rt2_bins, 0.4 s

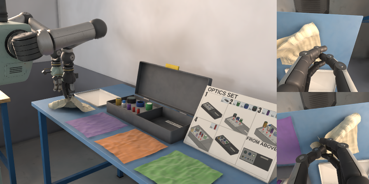R 398 7 106, -1 0 -100, 8 100 0, 0, tips 0 -2 142, 23 0 144, 0 14 148, -23 0 143. L 413 176 107, -1 -1 -100, 8 100 -1, 0, tips 0 -1 142, 23 2 145, 0 -12 150, -23 2 144. Base. Camera -426 -1441 647, 66 69 -30, 73 -69 2

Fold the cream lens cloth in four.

0 144 127 133 128 128 128 255 128 128 128 128 128 128 128 128 128 128 128 128 140 129 133 128 128 128 248 128 154 132 128 128 128 128 128 128 128 128 128 128 128 128
